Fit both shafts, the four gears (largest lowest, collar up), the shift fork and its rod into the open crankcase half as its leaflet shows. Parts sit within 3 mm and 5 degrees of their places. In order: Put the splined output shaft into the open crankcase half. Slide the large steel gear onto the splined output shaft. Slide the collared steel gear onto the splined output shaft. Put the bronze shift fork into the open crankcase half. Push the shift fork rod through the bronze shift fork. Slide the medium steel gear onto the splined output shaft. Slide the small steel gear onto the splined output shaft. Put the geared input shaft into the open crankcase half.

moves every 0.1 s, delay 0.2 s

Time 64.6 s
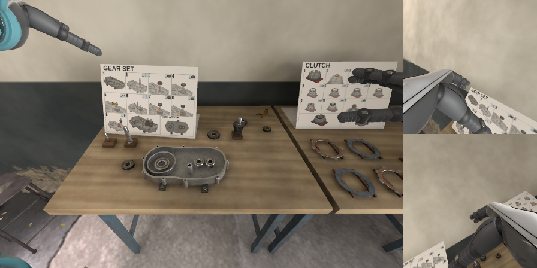C541 R567532317424517562557473578096t515488623i521606624m504606625e592598239 L438518350538554575579523443096t515512623i521394624m504394625e378535288 E523541

hold
B502499504
B506497513
B511494527
B517491540
B522489551
B526487560
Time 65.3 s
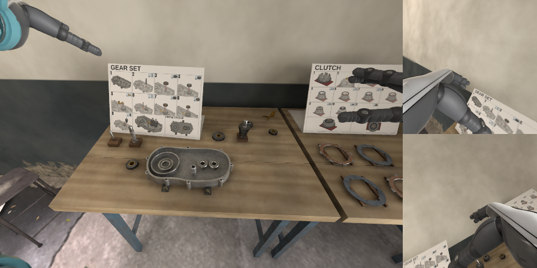C541 R567532317424517562557473578096t515488623i521606624m504606625e592598237 L438518350538554575579523443096t515512623i521394624m504394625e378535289 E523541

B529486567
B531485572
B532485574
B532485574
B530485571
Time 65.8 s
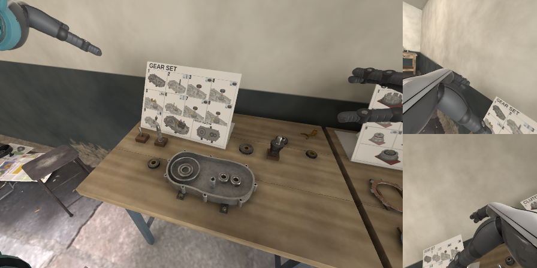C541 R567532317423517562557473578096t515488623i521606624m504606625e592598239 L438518350539554575579523443096t515512623i521394624m504394625e378535288 E523541

B528486565
B524488557
B520490548
B515493536
B510495523
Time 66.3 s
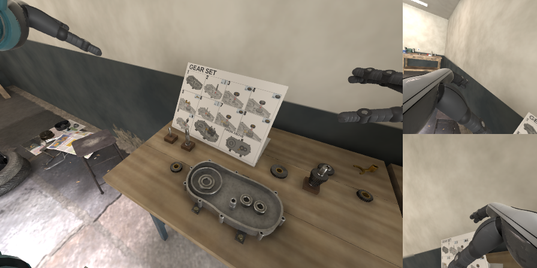C541 R567532317423517562557473578096t515488623i521606624m504606625e592598239 L438518350539554575579523443096t515512623i521394624m504394625e378535287 E523541

B504498510
hold
hold
hold
hold
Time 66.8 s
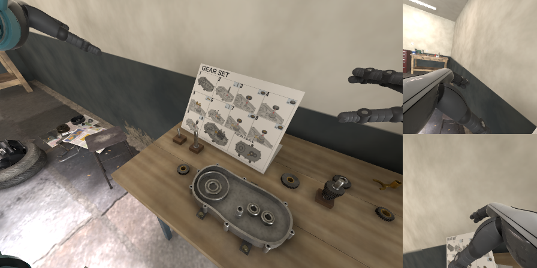C541 R567532317423517562557473578096t515488623i521606624m504606625e592598239 L438518350539554575579523443096t515512623i521394624m504394625e378535288 E523541

hold
hold
E493503
E471515
E439530
E413543
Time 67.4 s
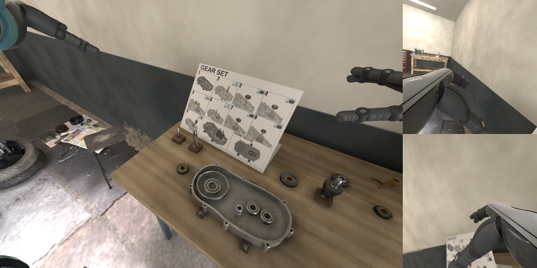C542 R564532319421517559554473580096t515488623i521606624m504606625e592598242 L434517348536554576581523446096t515512623i521394624m504394625e376534283 E521542

E403548
E415542
E445527
hold
hold
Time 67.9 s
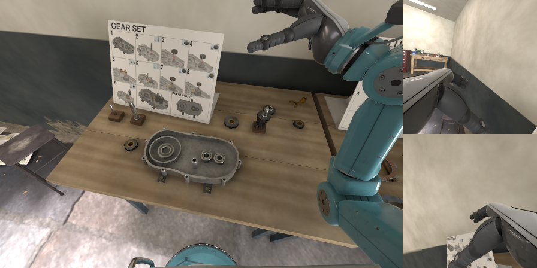C554 R521528340404517520515473595096t515488623i521606624m504606625e579594282 L391514311500554584596523485096t515512623i521394624m504394625e366531228 E496554

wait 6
Li501500500m501500500
Li502500500m502500500
hold
hold
hold
Li501500500
hold
hold
hold
Ri501500500m501500500
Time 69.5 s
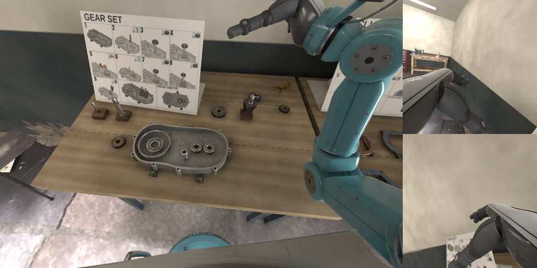C555 R518528341403517517512473596096t515488623i523605624m505606625e577594285 L388513308497554584597523489096t515512623i524395624m506394625e366531224 E494555

Ri502500500m502500500
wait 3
Ri501500500
hold
hold
L500501501499501500500
L500504503497502501500
L500509506494504502500
L501514509491507502500
L501519512488510503500
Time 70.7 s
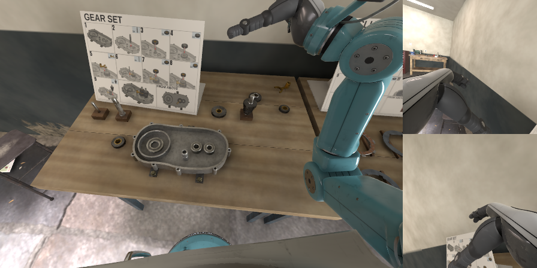C555 R518528341403517517512473596096t515488623i524605624m506606625e577594285 L388515309499557582596524485096t515512623i524395624m506394625e366531224 E494555

L502523514485513504500e499511507
L505527516484516505500e500512509
L508530518483519506500e499516511
L510533520483523507500e500516511
L512534521483526507500e501516514
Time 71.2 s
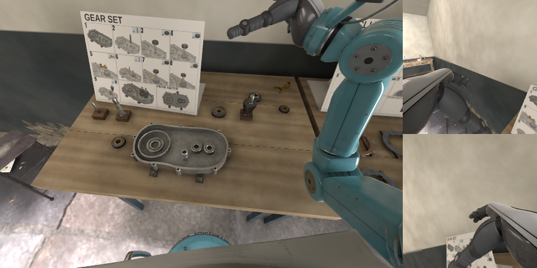C555 R518528341403517517512473596096t515488623i524605624m506606625e577594285 L391529316512577562586523455096t515512623i524395624m506394625e366537228 E494555

L515536521484529508500
L519536522487532509500
L522536522489534509500e503515517
L524535522492535510500e504513519
L526534522495536510500e505512520
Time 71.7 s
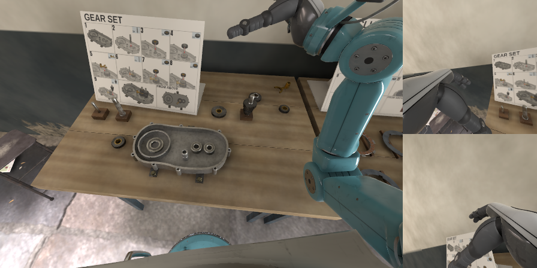C555 R518528341403517517512473596096t515488623i524605624m506606625e577594285 L400549326523593529546516412096t515512623i524395624m506394625e367546237 E494555

L527533523498536510500e506511521
L527530523501535510500e507510522
L527529522504534510500e507508522
L527527521506532510500e507506520
L525525520507529510500e508504520
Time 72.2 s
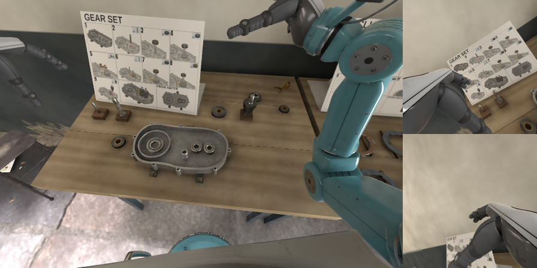C555 R518528341403517517512473596096t515488623i524605624m506606625e577594285 L414565337518598512481516403096t515512623i524395624m506394625e371551249 E494555

L524523519508527509500e508503519
L522521518508524509500e508502519
L519519518509521508500e508501518
L517516516509518508500e507500515
L514513513508516507500e506500512
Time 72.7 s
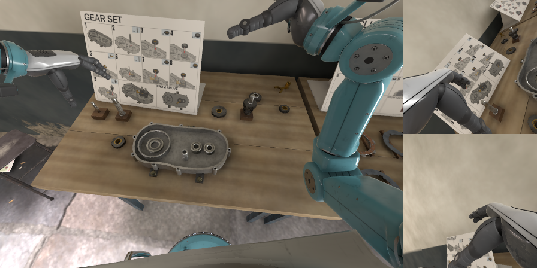C555 R518528341403517517512473596096t515488623i524605624m506606625e577594285 L426577347508598520436520426096t515512623i524395624m506394625e375553259 E494555

L511511510507513506500e505499510
L508509508505509505500e504499508
L506506506504506503500e503499506
L503503504503504502500
L501501501
